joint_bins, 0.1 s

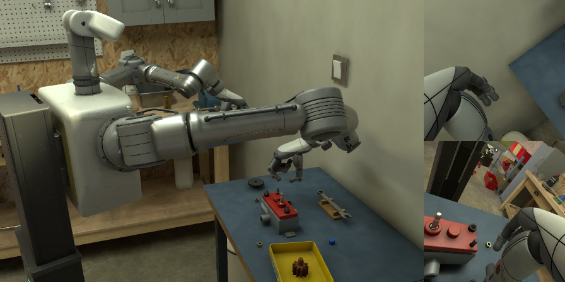R joints 89 54 -110 78 -29 74 63, 574 -171 90, -6 4 -100, -68 73 7, 12, tips 17 31 122, 18 71 124, 6 47 79, -11 43 71. L joints 73 62 -68 130 55 -74 71, 603 128 182, 0 0 -100, -95 31 0, 69, tips 12 -8 134, 25 -93 136, 7 -93 135, -11 -43 71. Torso joints 705. Base. Camera -232 -1016 692, 50 78 -37, 83 -55 -4

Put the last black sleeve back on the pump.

123 130 128 129 131 114 136 28 128 128 128 128 128 128 128 128 128 128 128 128 128 128 128 128 128 128 128 169 128 128 128 128 128 128 128 128 128 128 128 128 128 128 128 128
